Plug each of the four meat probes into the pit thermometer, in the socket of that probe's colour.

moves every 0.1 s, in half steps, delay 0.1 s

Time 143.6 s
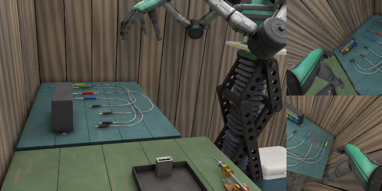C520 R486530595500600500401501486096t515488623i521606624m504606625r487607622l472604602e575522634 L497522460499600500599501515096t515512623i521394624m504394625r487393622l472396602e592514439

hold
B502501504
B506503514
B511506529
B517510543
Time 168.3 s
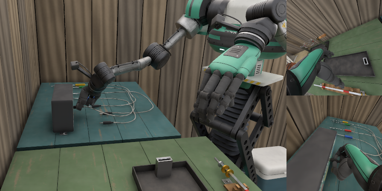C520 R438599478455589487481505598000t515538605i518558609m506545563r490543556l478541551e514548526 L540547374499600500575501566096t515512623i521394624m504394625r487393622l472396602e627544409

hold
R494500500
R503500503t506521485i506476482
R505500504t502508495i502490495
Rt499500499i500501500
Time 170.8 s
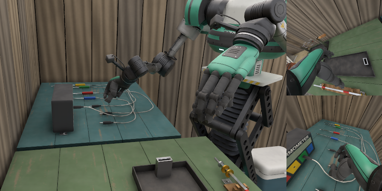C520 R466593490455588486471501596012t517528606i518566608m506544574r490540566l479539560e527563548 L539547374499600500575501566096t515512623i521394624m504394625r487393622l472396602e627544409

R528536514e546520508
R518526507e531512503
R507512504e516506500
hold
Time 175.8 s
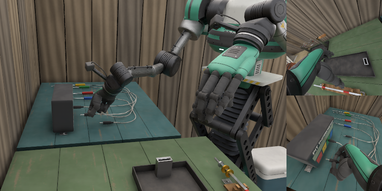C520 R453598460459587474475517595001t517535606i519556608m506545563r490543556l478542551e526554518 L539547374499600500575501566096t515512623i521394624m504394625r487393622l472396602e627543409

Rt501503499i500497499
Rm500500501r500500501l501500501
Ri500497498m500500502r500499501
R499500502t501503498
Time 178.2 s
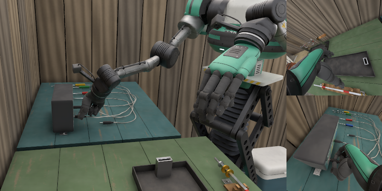C520 R445599457457587477483517597000t516536605i519556608m507545563r490543556l478542551e521543508 L539547374499600500575501566096t515512623i521394624m504394625r487393622l472396602e627543409

R480496493
hold
Re489488498
hold
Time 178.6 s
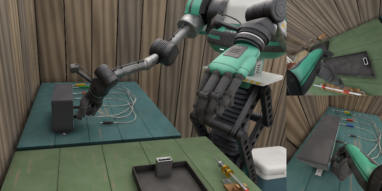C520 R443599456457587477483517597000t514538604i518557607m507545563r490543556l478541551e520540506 L539547374499600500575501566096t515512623i521394624m504394625r487393622l472396602e627543409

hold
hold
R494498500
R502500501t506521486i505477484
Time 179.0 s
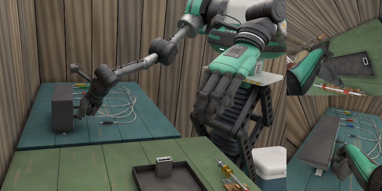C520 R443599456457587477483517597000t514538605i518557607m507545563r490543556l478541551e520540507 L539547374499600500575501566096t515512623i521394624m504394625r487393622l472396602e627543409

R503500503t502508496i502491496
Rt499500500i500501500
Rt499499500
Rt499498500i499502500
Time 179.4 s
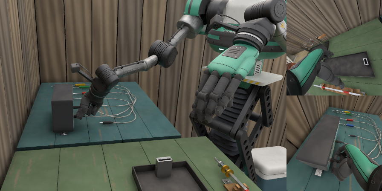C520 R443599456457587477483518597000t514536605i519558608m507545563r490543556l478541551e520542508 L539547374499600500575501566096t515512623i521394624m504394625r487393622l472396602e627543409

Rt500498499i499502499
Rt500496500i499504500
Rt500496500
Rt501498500i500502500m500500502r500499501l500499501
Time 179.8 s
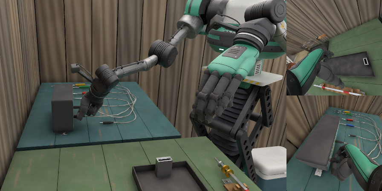C520 R443599456457587477483517597006t514533605i518562608m507545563r490543556l478541551e520542508 L539547374499600500575501566096t515512623i521394624m504394625r487393622l472396602e627543409

R504490501t502499501m500499506r500499502
R510480504t503497501i500503500r500498506l501498505
R523468510503500500500m500500506r500499504l501499504
R541462517506500502500m500500506r500498504l501498504
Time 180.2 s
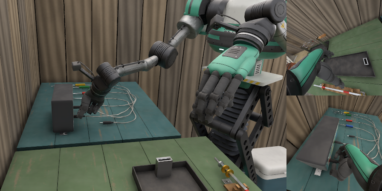C520 R445597457457587477483517597009t516530606i518564608m507544568r490541560l478540554e520543509 L539547374499600500575501566096t515512623i521394624m504394625r487393622l472396602e627543409

R567468526511500502500r500498503l501500504
R590484536517502504500r500499503
R602500541520502504500
R601510540519500503500r500500502l500500501e555552534
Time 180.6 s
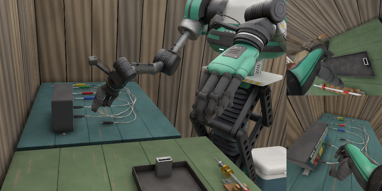C520 R459592462455588484483508598012t517528606i518566608m507544574r490539564l479539558e525552516 L539547374499600500575501566096t515512623i521394624m504394625r487393622l472396602e627543409

R582526534514500502500r500500502l500500501e556544527
R560540526r500501501
R538540517504502501500r500501501
R523530510
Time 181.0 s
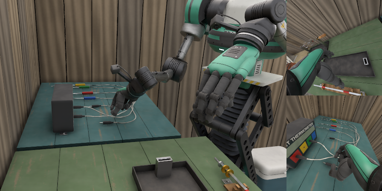C520 R474597469454588491482501598012t517528606i518566608m507544574r490540566l479539560e536561523 L539547374499600500575501566096t515512623i521394624m504394625r487393622l472396602e627544409

R512516505
hold
hold
hold
R491506498
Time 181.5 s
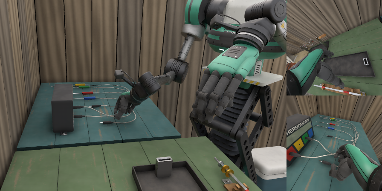C520 R476600470453588492483500599012t517528606i518566608m507544574r490540566l479539560e538563524 L539547374499600500575501566096t515512623i521394624m504394625r487393622l472396602e627543409

R481514494
R471522491
R468528491
R476530495
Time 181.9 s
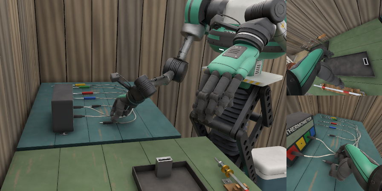C520 R472603468453588492483500599012t517528606i518566608m507544574r490540566l479539560e537562522 L539547374499600500575501566096t515512623i521394624m504394625r487393622l472396602e627544409

R487528497
R496522499
R500514500
R500508500
